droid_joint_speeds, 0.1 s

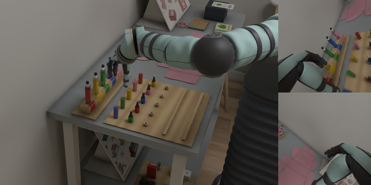R joints 116 76 -70 123 -123 106 -139, 419 -156 423, 0 0 -100, 100 0 0, 81, tips 13 -10 103, 18 89 104, 3 90 105. L joints 57 87 -64 103 95 -42 20, 511 356 141, 1 0 -100, -91 41 0, 60, tips 13 -4 106, 20 -75 106, 5 -77 105. Torso joints 272. Base. Camera -19 1213 765, 39 -73 -56, -87 -50 5

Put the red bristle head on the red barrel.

[0.00, -0.01, 0.00, -0.01, 0.00, 0.00, 0.00, 0.00, 0.000, 0.000, 0.000, 0.000, 0.000, 0.000, 0.000, 0.000, 0.000, -0.40, -0.10, -0.08, 0.38, -0.49, 0.43, -0.29, 0.41, -0.001, -0.023, 0.008, 0.000, 0.055, 0.002, 0.000, 0.027, 0.000, 0.000, 0.000, 0.000, 0.00]
